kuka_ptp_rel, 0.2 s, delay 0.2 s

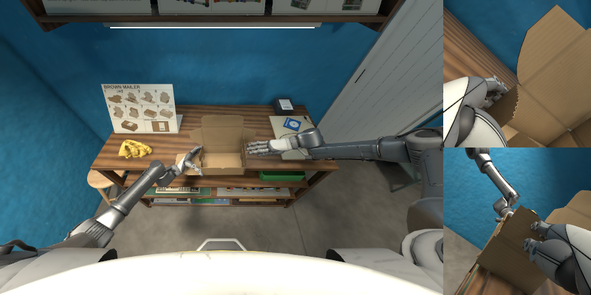R joints 57 62 -104 82 1 42 48, 556 -225 899, 1 36 -93, 3 93 36, 39, tips 31 105 101, 29 155 104, 5 166 111, -19 156 105. L joints 11 29 -27 82 131 -32 -16, 569 91 861, -1 -100 -8, -100 1 1, 104, tips 6 34 118, 25 -134 119, 7 -133 123, -12 -132 120. Torso joints 854. Base. Head 0 52. Camera 128 -1 1546, 61 0 -79, 0 -100 0

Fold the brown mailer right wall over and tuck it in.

R: GRIP(83.8)
R: SET_thumb({thumb_x -12.4, thumb_y -68.1, thumb_z 18.2})
R: SET_index({index_x -2.0, index_y -24.8, index_z 17.1})
R: SET_middle({middle_x 0.6, middle_y -32.6, middle_z 16.7})
R: SET_ring({ring_x 4.6, ring_y -18.2, ring_z 13.8})
L: SET_index({index_x 1.2, index_y -0.2, index_z -0.1})
